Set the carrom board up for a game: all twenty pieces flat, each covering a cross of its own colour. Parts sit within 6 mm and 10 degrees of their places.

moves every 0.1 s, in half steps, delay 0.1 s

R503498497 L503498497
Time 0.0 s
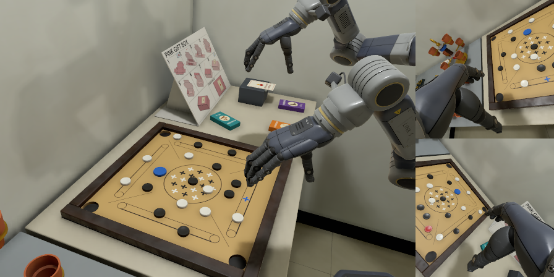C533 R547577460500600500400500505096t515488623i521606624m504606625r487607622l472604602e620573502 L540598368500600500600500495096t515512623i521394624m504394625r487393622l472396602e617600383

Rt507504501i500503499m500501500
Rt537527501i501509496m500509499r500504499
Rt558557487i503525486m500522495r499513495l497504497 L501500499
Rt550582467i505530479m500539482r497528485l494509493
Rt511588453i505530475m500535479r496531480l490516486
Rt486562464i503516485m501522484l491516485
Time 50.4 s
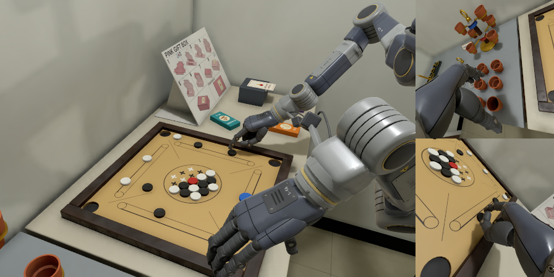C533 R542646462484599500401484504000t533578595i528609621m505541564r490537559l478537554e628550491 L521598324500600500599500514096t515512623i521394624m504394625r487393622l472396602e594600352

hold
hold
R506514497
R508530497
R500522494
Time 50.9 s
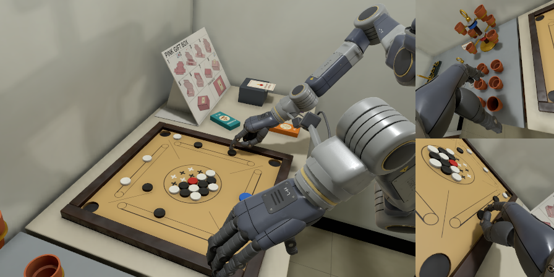C533 R542649462485599500401485504000t533578595i528609621m505541564r490537559l478537554e629551491 L521598324500600500599500514096t515512623i521394624m504394625r487393622l472396602e594600352

R486506486
R464500476
R446500467
R427500457i501499500
R417500447e387498484
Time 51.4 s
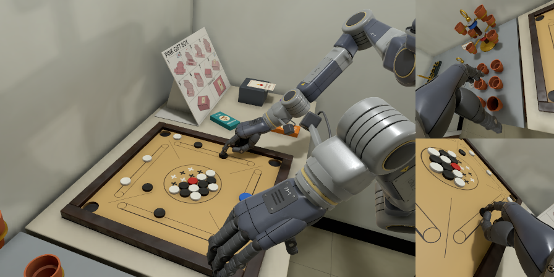C533 R531650456484599500401484504000t533578595i528610621m505541564r490537559l478537554e615556491 L521598324500600500599500514096t515512623i521394624m504394625r487393622l472396602e594600352

R419500440i501499501
R427500437
R444500440
R460500444
R474500449
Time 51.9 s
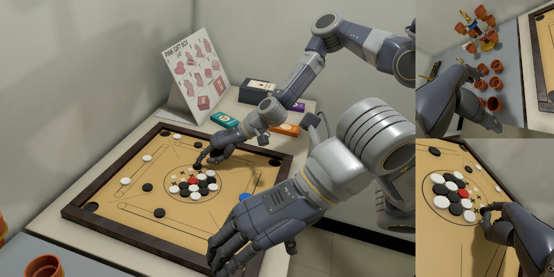C533 R513651440484599500401484504000t533578595i529611621m505541564r490537559l478537554e592557484 L521598324500600500599500514096t515512623i521394624m504394625r487393622l472396602e594600352

R487500456e462504479
R495500468e474502486
R500500480e484504490
R504500490e493502496
Re494496497
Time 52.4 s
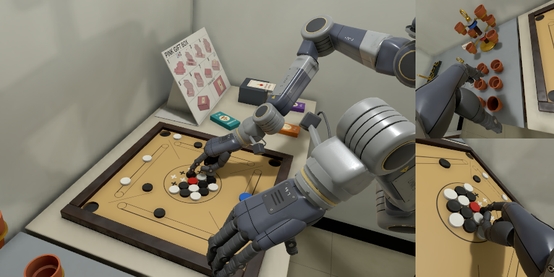C533 R510650432484599500401484504000t533578595i529611621m505541564r490537559l478537554e586559481 L521598324500600500599500514096t515512623i521394624m504394625r487393622l472396602e594600352

R503500500
Ri499497501
R501498501
R497488500
R492480503i499497501
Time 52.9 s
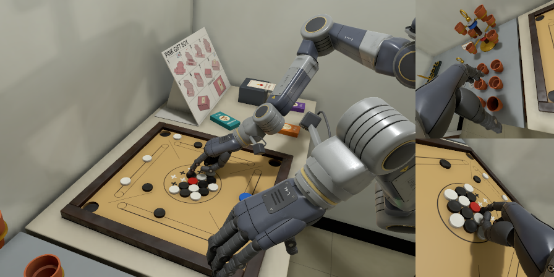C533 R510650432484599500401484504000t533578595i529610622m505541564r490537559l478537554e586557480 L521598324500600500599500514096t515512623i521394624m504394625r487393622l472396602e594600352

R496480516
R503484534i500501500
R511488564
R514492589e545474522
R515496602e547472521
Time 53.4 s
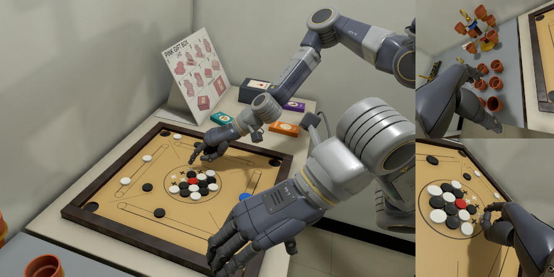C533 R510646446485599500401485504000t533578595i529610622m505541564r490537559l478537554e592551484 L521598324500600500599500514096t515512623i521394624m504394625r487393622l472396602e594600352

R515498602
R512498596
R512500585
R509498562
R507498538
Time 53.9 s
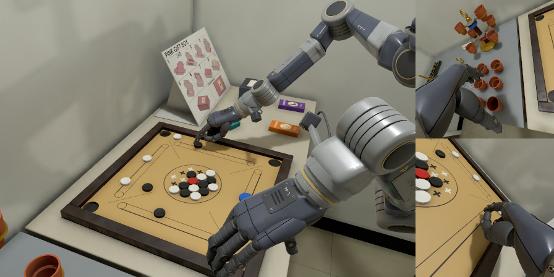C533 R513646469485599500401485504000t533578595i529610622m505541564r490537559l478537554e601548487 L521598324500600500599500514096t515512623i521394624m504394625r487393622l472396602e594600352

R504498516
hold
hold
R506514497
R510528496
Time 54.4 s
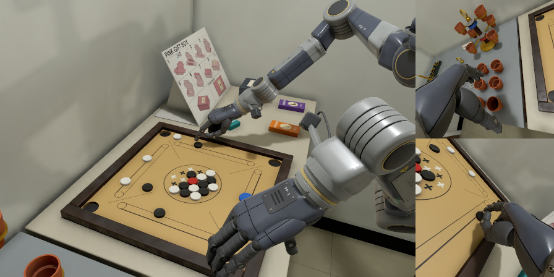C533 R514648472485599500401485504000t533578595i529610622m505541564r490537559l478537554e603548488 L521598324500600500599500514096t515512623i521394624m504394625r487393622l472396602e594600352

R510522490
R505506477
R505500455i500499500
R506500433e484506496
R506500416
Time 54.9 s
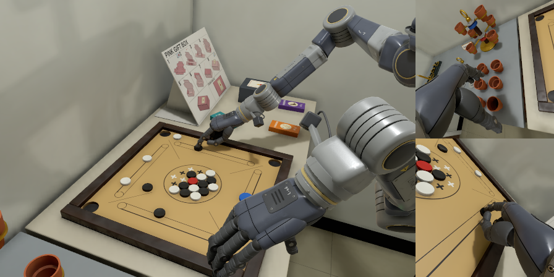C533 R515650463484599500401484504000t533578595i528611621m505541564r490537559l478537554e603553488 L521598324500600500599500514096t515512623i521394624m504394625r487393622l472396602e594600352

R508500407i501498500
R508500412
R506500422
R506500439i500498501e472514489
R505500452i500497501e470506488
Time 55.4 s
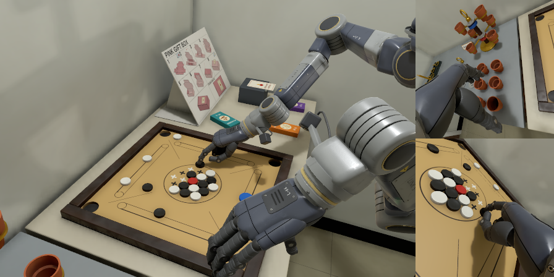C533 R517651442484599500401484504000t533578595i529611621m505541564r490537559l478537554e597559486 L521598324500600500599500514096t515512623i521394624m504394625r487393622l472396602e594600352

R504500467e479506490
R503500480e490506496
Ri500497501
R501500496i500498501
hold
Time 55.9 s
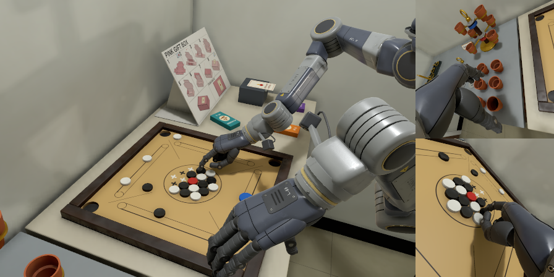C533 R517650437484599500401484504000t533578595i529609621m505541564r490537559l478537554e595561485 L521598324500600500599500514096t515512623i521394624m504394625r487393622l472396602e594600352

hold
R497490500i500498501
R489480503
R486478514i500500501
R485484533i500502500
R478490560i500502499
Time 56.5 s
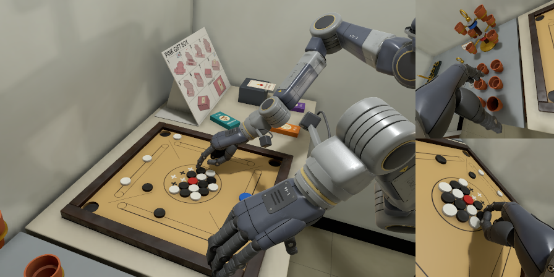C533 R514647439485599500401485504000t533578595i529608622m505541564r490537559l478537554e594555485 L521598324500600500599500514096t515512623i521394624m504394625r487393622l472396602e594600352

R470492582e499464499
R463494595e493462496
R461496597e486470492
R463498598
R461498597
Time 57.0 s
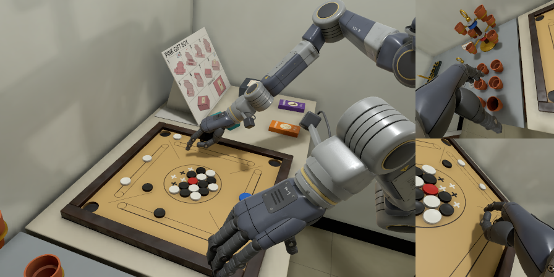C533 R505646463485599500401485504000t533578595i529610621m505541564r490537559l478537554e592547484 L521598324500600500599500514096t515512623i521394624m504394625r487393622l472396602e594600352

R463496589
R470496577
R479496555
R489498534
R496498516
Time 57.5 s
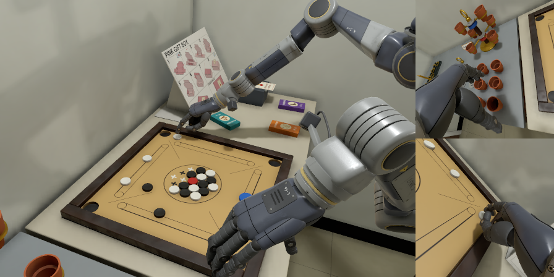C533 R496646484485599500401485503000t533578595i529610621m505541564r490537559l478537554e585545479 L521598324500600500599500514096t515512623i521394624m504394625r487393622l472396602e594600352

hold
hold
hold
hold
R507516499
R513530496
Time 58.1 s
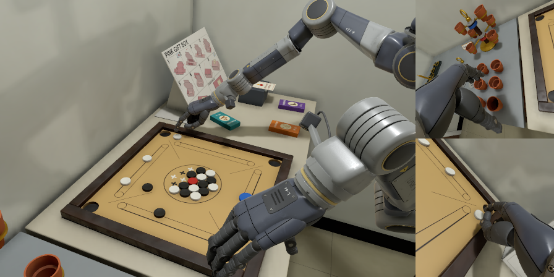C533 R496646485485599500401485504000t533578595i529610621m505541564r490537559l478537554e585545479 L521598324500600500599500514096t515512623i521394624m504394625r487393622l472396602e594600352

R513524490
R511506480
R514500457
R519500438i500498501
R527500418
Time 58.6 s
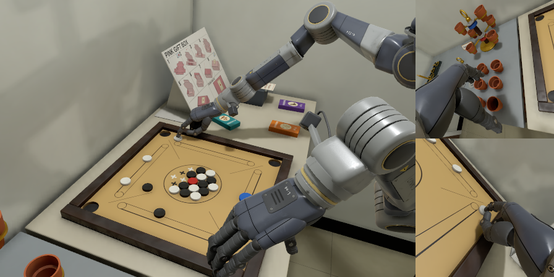C533 R498650480484599500401484504000t533578595i529611621m505541564r490537559l478537554e588550482 L521598324500600500599500514096t515512623i521394624m504394625r487393622l472396602e594600352

R532500405
R532500402i500497501e513520507
R530500406
R527500415i501497501
R525500429
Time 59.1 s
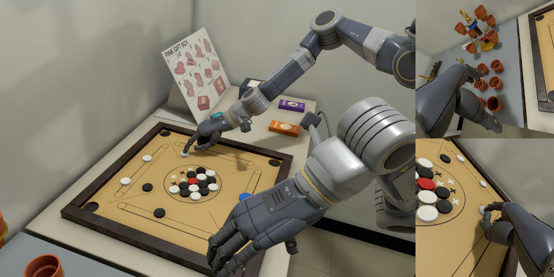C533 R506650454484599500401484504000t533578595i528610621m505541564r490537559l478537554e594557485 L521598324500600500599500514096t515512623i521394624m504394625r487393622l472396602e594600352

R519500443
R515500456e489508494
R511500469
R508500480
hold
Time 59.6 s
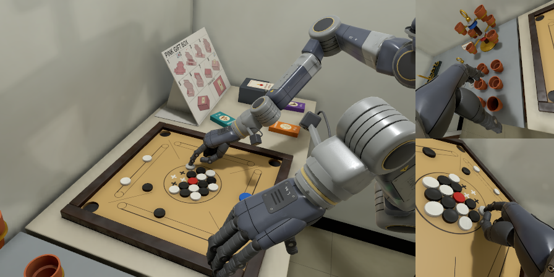C533 R510650442484599500401484504000t533578595i529610621m505541564r490537559l478537554e593560484 L521598324500600500599500514096t515512623i521394624m504394625r487393622l472396602e594600352

hold
hold
R496490499i499499501
R489480500
R477480503
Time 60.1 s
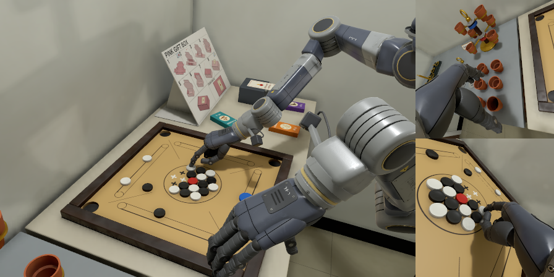C533 R510650442484599500401484504000t533578595i529609622m505541564r490537559l478537554e593559484 L521598324500600500599500514096t515512623i521394624m504394625r487393622l472396602e594600352

R469484506i500501499
R446490512
R425494519e439470462
R411496522e426474450
R407496524e432484447
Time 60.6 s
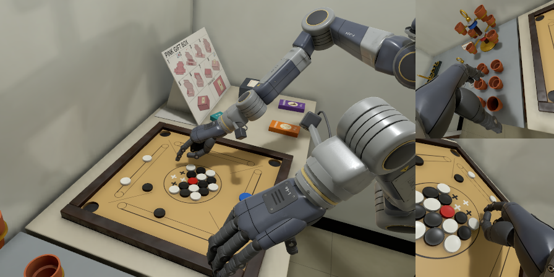C533 R497647445485599500401485504000t533578595i529610621m505541564r490537559l478537554e583553479 L521598324500600500599500514096t515512623i521394624m504394625r487393622l472396602e594600352

R415496521e439490445
R429498518e437492438
R449496512e449490444
R468494507e464492457
R486496503e481498476
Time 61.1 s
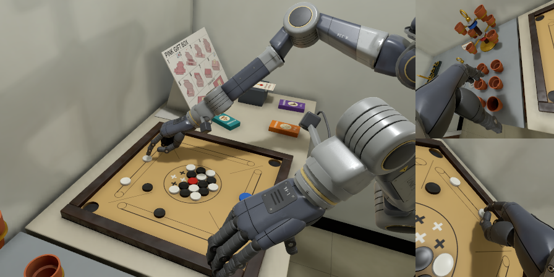C533 R475647450485599500401485503000t533578595i529610621m505541564r490537559l478537554e565547462 L521598324500600500599500514096t515512623i521394624m504394625r487393622l472396602e594600352

Re493500490
hold
hold
hold
hold
R507498496
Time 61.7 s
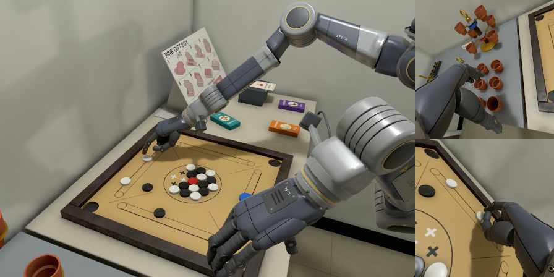C533 R473646451485599500401485504000t533578595i529610621m505541564r490537559l478537554e564547461 L521598324500600500599500514096t515512623i521394624m504394625r487393622l472396602e594600352

hold
R508498497
R506498497
hold
hold
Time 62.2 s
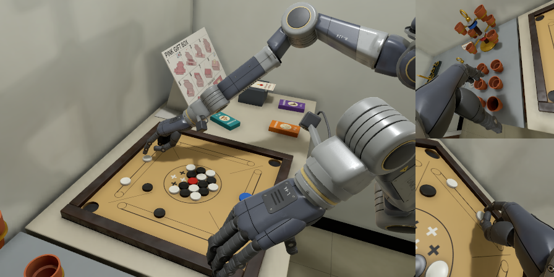C533 R474646450485599500401485504000t533578595i529610621m505541564r490537559l478537554e565548462 L521598324500600500599500514096t515512623i521394624m504394625r487393622l472396602e594600352

R508516497
R513530496
R520524491
R524506484
R542502471
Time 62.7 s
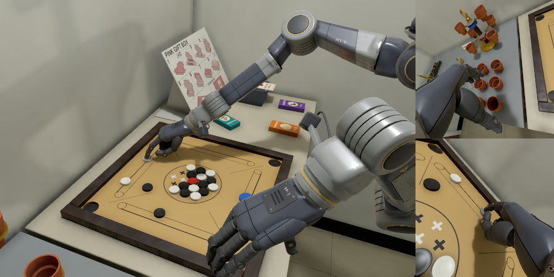C533 R476651449484599500401484504000t533578595i529612620m505541564r490537559l478537554e570556468 L521598324500600500599500514096t515512623i521394624m504394625r487393622l472396602e594600352

R559502457i500498501
R573500443
R581500437i500497502
R576500440i500496502e536526521
R566500447e523520511
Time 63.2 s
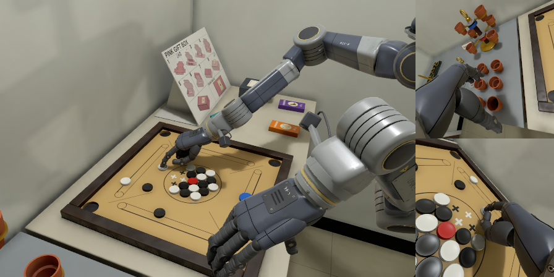C533 R493650437484599500401484504000t533578595i529612621m505541564r490537559l478537554e584567478 L521598324500600500599500514096t515512623i521394624m504394625r487393622l472396602e594600352

R555500458e516514507
R544500467
R531502477
R520502486
hold
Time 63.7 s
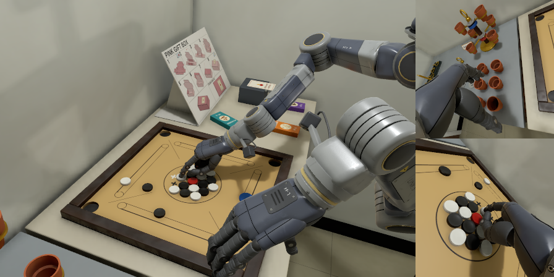C533 R504650428484599500401484504000t533578595i529610622m505541564r490537559l478537554e587570480 L521598324500600500599500514096t515512623i521394624m504394625r487393622l472396602e594600352

Ri500498500
hold
hold
R497490497
R490480496
R487478485
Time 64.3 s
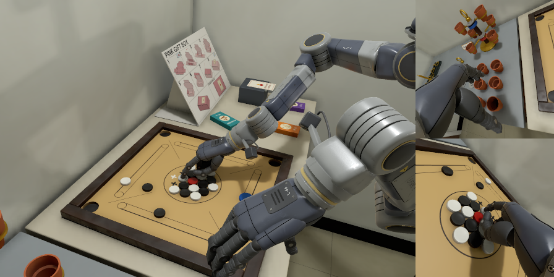C533 R504649427484599500401484504000t533578595i529609621m505541564r490537559l478537554e586569479 L521598324500600500599500514096t515512623i521394624m504394625r487393622l472396602e594600352

R487484470i500501500
R481488442e454500469
R474492421e440510453
R468496410i500501500e434514441
R468498407e436516434
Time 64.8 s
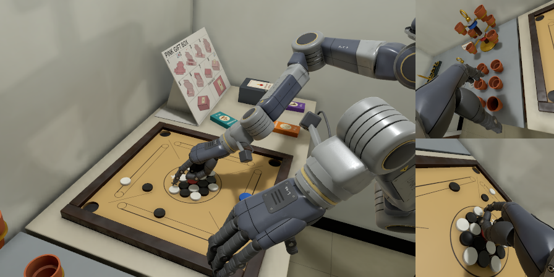C533 R499646416485599500401485504000t533578595i529609621m505541564r490537559l478537554e578569473 L521598324500600500599500514096t515512623i521394624m504394625r487393622l472396602e594600352

R471498413e444518434
R475498422e454516438
R484498445e467508454
R490496468
R497496486
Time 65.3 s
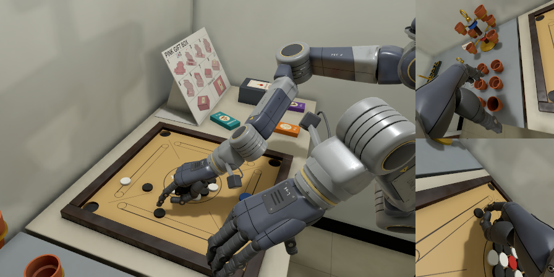C533 R491647395485599500401485504000t533578595i529610621m505541564r490537559l478537554e564572458 L521598324500600500599500514096t515512623i521394624m504394625r487393622l472396602e594600352

R501498496
hold
hold
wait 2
R499498501
hold
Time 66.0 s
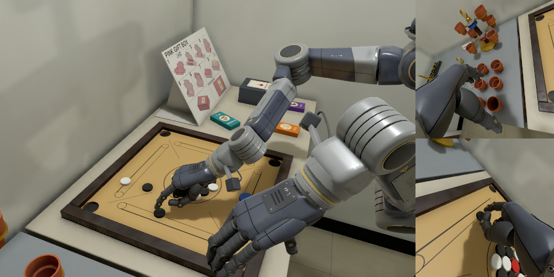C533 R491646393485599500401485504000t533578595i529610621m505541564r490537559l478537554e563572456 L521598324500600500599500514096t515512623i521394624m504394625r487393622l472396602e594600352

hold
hold
R507514499
R508528500
R504522507
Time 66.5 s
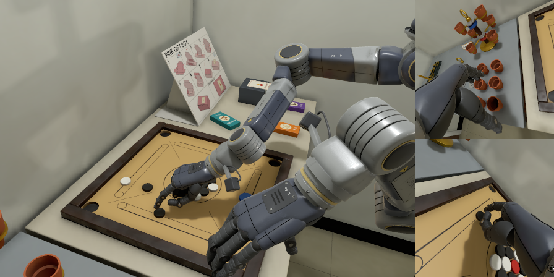C533 R491649394485599500401485504000t533578595i529610621m505541564r490537559l478537554e564575456 L521598324500600500599500514096t515512623i521394624m504394625r487393622l472396602e594600352

R496508516
R490500535
R489500554e513486524
R494500572e522482535
R502500581i499498500e530482544
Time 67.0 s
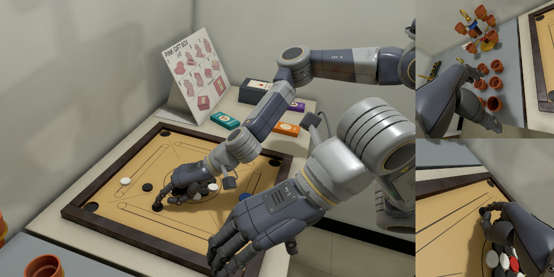C533 R489650403484599500401484503000t533578595i529611621m505541564r490537559l478537554e568573462 L521598323500600500599500514096t515512623i521394624m504394625r487393622l472396602e594600352

R512500576
R519498569i499497501
R523498554
R526500537i500497501
R528500520i500498501
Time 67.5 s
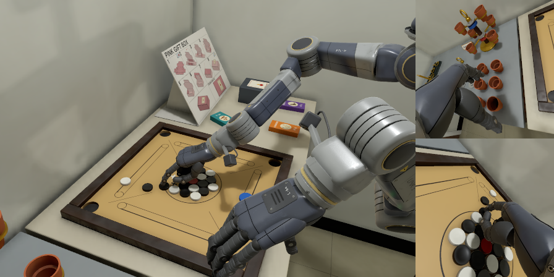C533 R492650421484599500401484504000t533578595i529610621m505541564r490537559l478537554e578571473 L521598324500600500599500514096t515512623i521394624m504394625r487393622l472396602e594600352

R528500508e516498513
R524500501e507494507
R516500498e503498503
R508500497
hold
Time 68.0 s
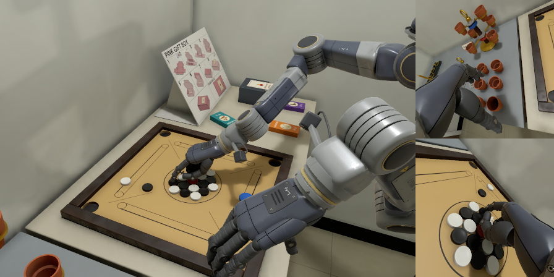C533 R498650424484599500401484504000t533578595i529610621m505541564r490537559l478537554e581571475 L521598324500600500599500514096t515512623i521394624m504394625r487393622l472396602e594600352

hold
R496490499i499497501
R489480497
R474478492i499499500
R462482485i500502499
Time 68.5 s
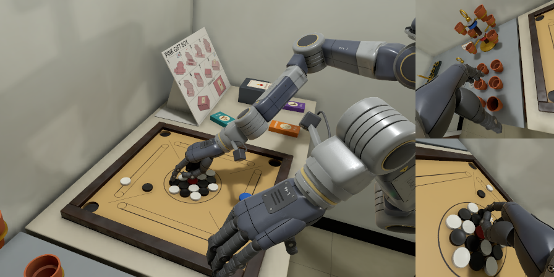C533 R496648423485599500401485504000t533578595i528608622m505541564r490537559l478537554e579568474 L521598324500600500599500514096t515512623i521394624m504394625r487393622l472396602e594600352

R442488477i501502499e452488461
R428492474e440486447
R439494477e451492452
R463496483e470500468
R484496493e487504485
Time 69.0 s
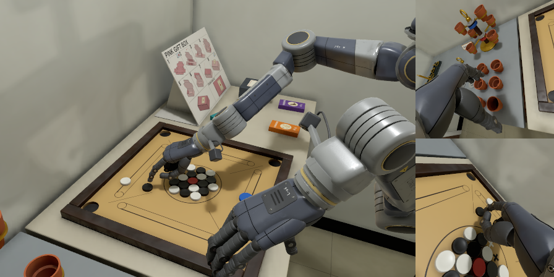C533 R480646418485599500401485504000t533578595i529609621m505541564r490537559l478537554e567566464 L520598323500600500599500514096t515512623i521394624m504394625r487393622l472396602e594600352

hold
hold
hold
R507516499
R511530500
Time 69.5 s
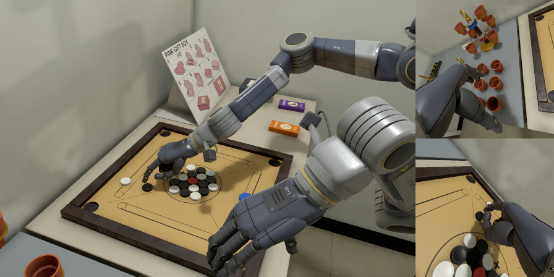C533 R479646417485599500401485504000t533578595i529609621m505541564r490537559l478537554e567566464 L521598324500600500599500514096t515512623i521394624m504394625r487393622l472396602e594600352

R514524506
R517506514
R529500528
R539500543i499499501
R549500556e544492543
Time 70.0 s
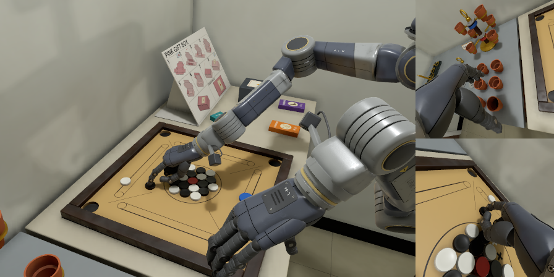C533 R484650422484599500401484504000t533578595i529611621m505541564r490537559l478537554e574570469 L521598324500600500599500514096t515512623i521394624m504394625r487393622l472396602e594600352

R557500559i499498501e549486545
R558500549
R556500535
R547500521i500497501
R538500510
